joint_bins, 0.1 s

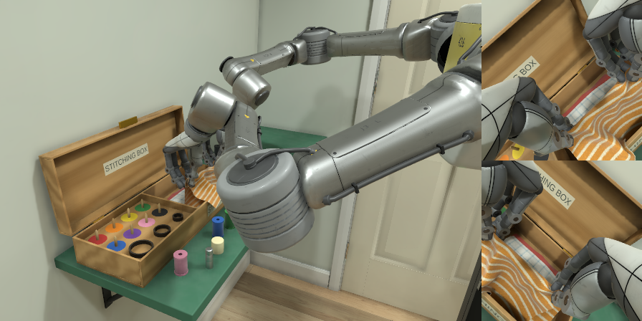R joints 76 39 -77 91 -129 67 -108, 653 -37 101, -6 1 -100, 100 8 -5, 0, tips 18 45 133, 24 59 135, 6 59 135, -11 54 132. L joints 53 42 -60 108 39 -73 57, 666 99 106, -7 0 -100, -96 28 6, 0, tips 17 -42 135, 26 -54 136, 6 -54 136, -12 -51 132. Torso joints 742. Base. Camera 296 808 498, 29 -87 -39, -95 -32 3

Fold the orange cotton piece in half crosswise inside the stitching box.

127 128 127 127 123 127 130 0 128 127 128 128 128 128 128 128 128 128 128 128 127 127 128 125 123 131 129 0 128 128 128 128 128 128 128 128 128 128 128 128 128 128 128 128
